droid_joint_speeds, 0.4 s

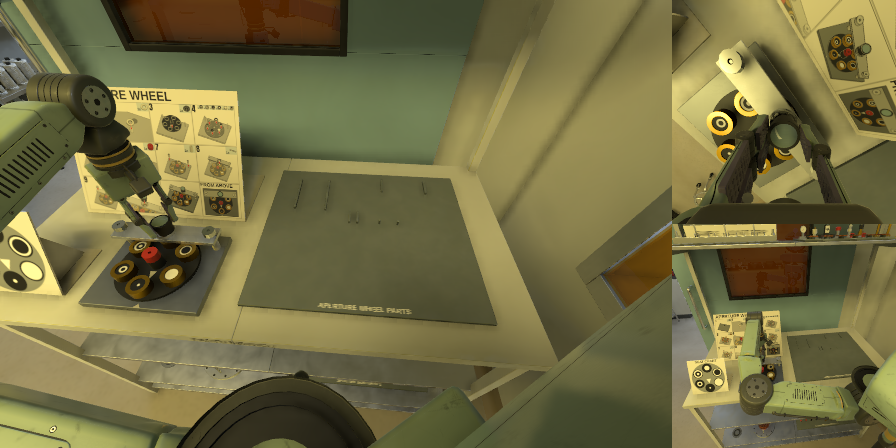R joints -59 102 80 94 78 99 123, 741 99 899, 0 0 -100, 35 -94 0, 38. Torso joints 582. Base. Camera 225 -38 1310, 59 -32 -74, -48 -88 0

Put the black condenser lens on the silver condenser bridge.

[0.01, 0.00, 0.00, 0.00, 0.00, 0.00, -0.01, 0.76, 0.000, 0.000, 0.000, 0.000]
